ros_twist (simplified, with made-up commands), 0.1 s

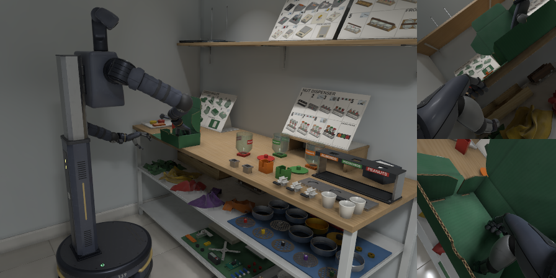R 534 23 797, 1 0 -100, 90 43 1, 76, tips 15 1 125, 21 91 126, 4 92 125, -12 92 122, -28 94 108. L 405 283 736, 71 -14 -69, -68 14 -72, 63, tips 15 -8 124, 21 -86 126, 4 -86 126, -12 -87 122, -27 -89 109. Base. Camera -497 -1687 1354, 57 78 -26, 81 -58 2

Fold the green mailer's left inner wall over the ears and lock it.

right_twist: {linear: {x: 0.000, y: 0.000, z: 0.000}, angular: {x: 0.00, y: 0.00, z: 0.00}}
right_gripper: {position: 0.059}
right_thumb: {thumb_x: -0.001, thumb_y: 0.032, thumb_z: -0.003}
right_index: {index_x: 0.000, index_y: -0.017, index_z: 0.000}
right_middle: {middle_x: 0.000, middle_y: -0.011, middle_z: -0.002}
right_ring: {ring_x: 0.000, ring_y: 0.000, ring_z: 0.000}
right_little: {little_x: 0.000, little_y: 0.000, little_z: 0.000}
left_twist: {linear: {x: 0.085, y: -0.009, z: -0.095}, angular: {x: -0.12, y: -0.63, z: 0.18}}
left_gripper: {position: 0.063}
left_thumb: {thumb_x: 0.000, thumb_y: 0.000, thumb_z: 0.000}
left_index: {index_x: 0.000, index_y: 0.000, index_z: 0.000}
left_middle: {middle_x: 0.000, middle_y: 0.000, middle_z: 0.000}
left_ring: {ring_x: 0.000, ring_y: 0.000, ring_z: 0.000}
left_little: {little_x: 0.000, little_y: 0.000, little_z: 0.000}
cmd_vel: {linear: {x: 0.000, y: 0.000}, angular: {z: 0.00}}
